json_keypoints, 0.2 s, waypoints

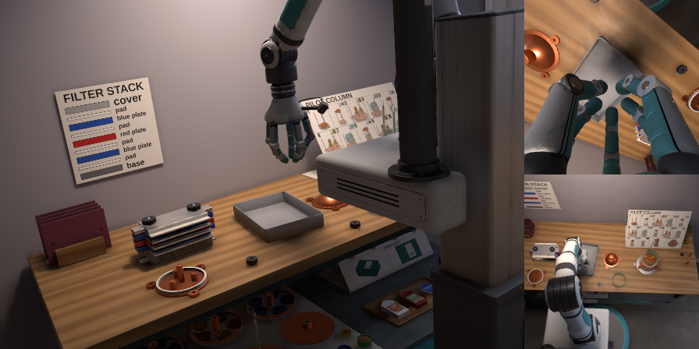R 455 77 203, 0 -1 -100, 38 93 -1, 27, tips 0 -22 147, 21 -7 147, 12 17 146, -12 18 146, -20 -6 147. Base. Camera -559 731 515, 84 -47 -28, -51 -85 -12
{"arm": {"points": [455.0, 78.1, 323.1, 446.2, 55.0, 203.3, 464.1, 98.8, 202.9], "thumb": [0.0, -22.3, 146.6], "index": [20.9, -6.7, 146.7], "middle": [12.4, 17.1, 146.3], "ring": [-12.5, 17.7, 146.1], "little": [-20.0, -6.4, 146.6]}, "base": [0.0, 0.0, 0.000]}

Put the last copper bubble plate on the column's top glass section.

{"arm": {"points": [441.8, 190.2, 293.1, 432.9, 167.9, 173.1, 450.8, 212.4, 173.1], "thumb": [0.0, -22.3, 146.3], "index": [21.3, -6.9, 146.5], "middle": [12.6, 17.5, 146.4], "ring": [-12.7, 18.1, 146.3], "little": [-20.5, -6.5, 146.7]}, "base": [-0.3, -0.6, 0.000]}
